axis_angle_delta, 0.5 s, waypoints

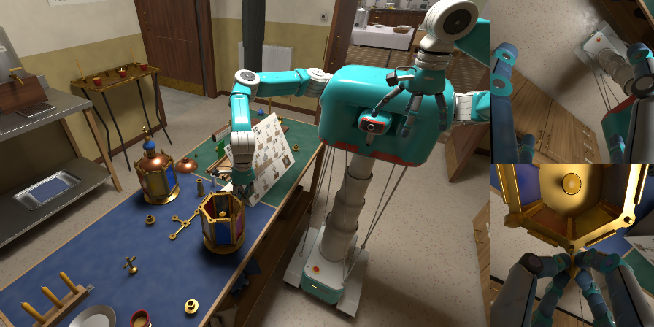R 544 -325 1029, 0 -1 -100, -99 16 0, 10, tips 0 -11 123, 12 0 123, 0 12 122, -11 0 123. L 414 67 1359, 0 0 -100, 0 -100 0, 126, tips 0 73 123, 73 0 123, 0 -73 123, -73 0 123. Base. Camera 1093 7 1645, -69 -40 -60, -50 87 -1

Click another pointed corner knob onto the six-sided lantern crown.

right position: 0.2 -0.1 -1.2; rotation: 0.88 -0.32 -0.35 1.4; gripper: 0.0; thumb: 0.0 1.7 -1.1; index: -2.5 -0.2 -1.6; middle: 0.0 -2.3 -1.6; ring: 2.6 -0.2 -1.8
left position: 0.0 0.0 0.0
base: 0.0 0.0 0.0
